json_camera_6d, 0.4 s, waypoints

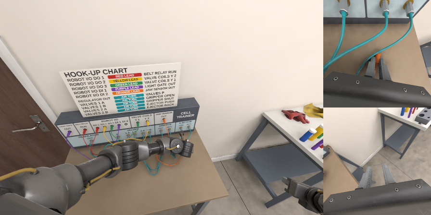R 506 295 507, 29 16 94, 91 27 -32, 30. L 136 266 864, 7 27 96, 99 8 -10, 12. Base. Head 16 40. Camera 1627, 0 -77 -64
{"right": {"position": [0.506, 0.295, 0.507], "rotation": [0.308, -0.949, 0.068, 0.907, 0.272, -0.322], "gripper": 0.030}, "left": {"position": [0.136, 0.266, 0.864], "rotation": [0.101, -0.960, 0.261, 0.992, 0.078, -0.096], "gripper": 0.012}, "base": [0.000, 0.000, 0.000], "head": [0.285, 0.698]}

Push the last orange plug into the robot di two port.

{"right": {"position": [0.506, 0.295, 0.507], "rotation": [0.308, -0.949, 0.067, 0.907, 0.272, -0.322], "gripper": 0.030}, "left": {"position": [0.144, 0.276, 0.841], "rotation": [0.094, -0.961, 0.262, 0.993, 0.073, -0.089], "gripper": 0.000}, "base": [0.000, 0.000, 0.000], "head": [0.283, 0.698]}
